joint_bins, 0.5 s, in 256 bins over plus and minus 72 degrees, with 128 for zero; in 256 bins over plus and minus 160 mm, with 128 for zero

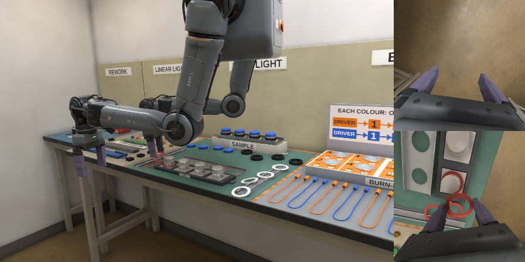R joints 8 0 -12 88 2 -101 8, 459 -178 79, -7 -4 -100, -3 100 -4, 63. L joints 13 -3 -2 91 -11 -104 13, 500 199 132, 0 0 -100, 0 100 0, 94. Torso joints 569. Base. Camera -195 994 450, 36 -91 -21, -93 -35 -6

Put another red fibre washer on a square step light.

94 136 119 165 140 133 172 160 128 128 128 128 128 128 128 255 128 128 128 128
